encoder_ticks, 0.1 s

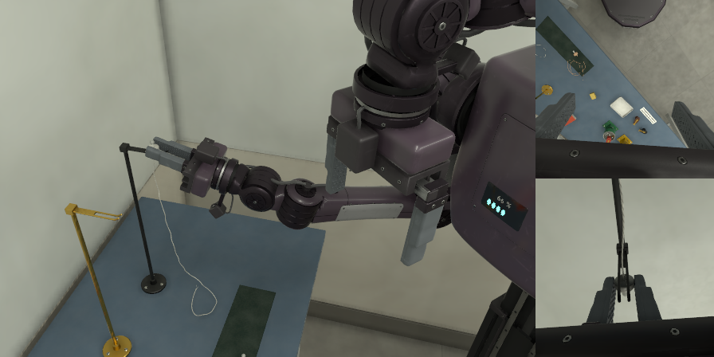R joints -20 2 21 121 27 -1 2, 452 -522 409, 68 -68 26, 71 71 -1, 21. L joints 164 2 -120 95 -52 72 -172, 374 -41 593, 0 0 -100, 0 100 0, 110. Torso joints 876. Camera 651 220 927, -40 -67 -62, -86 51 1
1824,2074,2283,3430,2358,2038,2065,21,3919,2070,679,3132,1457,2862,93,110,876

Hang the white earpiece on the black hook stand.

1823,2074,2284,3429,2358,2039,2066,48,3919,2070,679,3132,1457,2862,93,110,876
